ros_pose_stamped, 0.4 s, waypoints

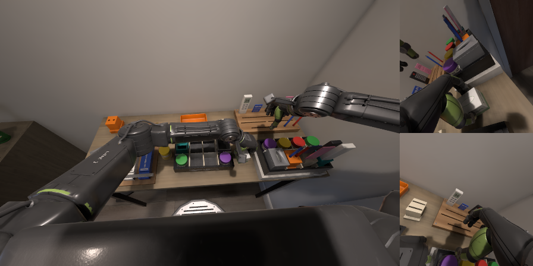R 427 -319 201, 0 0 -100, 97 -25 0, 57, tips 15 11 125, 24 83 126, 6 83 126, -10 40 66, -22 39 59. L 357 -226 52, 1 -1 -100, -15 99 -1, 45, tips 15 -16 124, 24 -76 125, 6 -76 126, -10 -40 63, -21 -39 58. Base. Head -3 56. Camera 94 -8 621, 56 -3 -83, -6 -100 0
right_pose: {position: {x: 0.4267, y: -0.3191, z: 0.2007}, orientation: {x: 0.791, y: 0.611, z: 0.000, w: 0.001}}
right_gripper: {position: 0.0571}
right_thumb: {thumb_x: 0.0152, thumb_y: 0.0107, thumb_z: 0.1246}
right_index: {index_x: 0.0238, index_y: 0.0828, index_z: 0.1255}
right_middle: {middle_x: 0.0062, middle_y: 0.0828, middle_z: 0.1256}
right_ring: {ring_x: -0.0100, ring_y: 0.0402, ring_z: 0.0658}
right_little: {little_x: -0.0217, little_y: 0.0388, little_z: 0.0592}
left_pose: {position: {x: 0.3571, y: -0.2264, z: 0.0519}, orientation: {x: -0.077, y: 0.997, z: -0.003, w: 0.005}}
left_gripper: {position: 0.0447}
left_thumb: {thumb_x: 0.0149, thumb_y: -0.0160, thumb_z: 0.1243}
left_index: {index_x: 0.0239, index_y: -0.0757, index_z: 0.1250}
left_middle: {middle_x: 0.0064, middle_y: -0.0759, middle_z: 0.1255}
left_ring: {ring_x: -0.0096, ring_y: -0.0404, ring_z: 0.0633}
left_little: {little_x: -0.0213, little_y: -0.0393, little_z: 0.0577}
base: {forward: 0.0000, left: 0.0000, turn_left: 0.000}
head: {pan: -0.060, tilt: 0.973}

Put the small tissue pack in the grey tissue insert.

right_pose: {position: {x: 0.4266, y: -0.3192, z: 0.2007}, orientation: {x: 0.791, y: 0.611, z: 0.000, w: 0.002}}
right_gripper: {position: 0.0570}
right_thumb: {thumb_x: 0.0154, thumb_y: 0.0108, thumb_z: 0.1246}
right_index: {index_x: 0.0238, index_y: 0.0834, index_z: 0.1255}
right_ring: {ring_x: -0.0101, ring_y: 0.0401, ring_z: 0.0656}
right_little: {little_x: -0.0209, little_y: 0.0395, little_z: 0.0594}
left_pose: {position: {x: 0.3573, y: -0.2263, z: 0.0535}, orientation: {x: -0.077, y: 0.997, z: -0.003, w: 0.005}}
left_gripper: {position: 0.0291}
left_thumb: {thumb_x: 0.0159, thumb_y: -0.0219, thumb_z: 0.1236}
left_index: {index_x: 0.0229, index_y: -0.0707, index_z: 0.1250}
left_middle: {middle_x: 0.0063, middle_y: -0.0722, middle_z: 0.1246}
left_ring: {ring_x: -0.0096, ring_y: -0.0404, ring_z: 0.0603}
left_little: {little_x: -0.0207, little_y: -0.0401, little_z: 0.0543}
head: {pan: -0.060, tilt: 0.971}
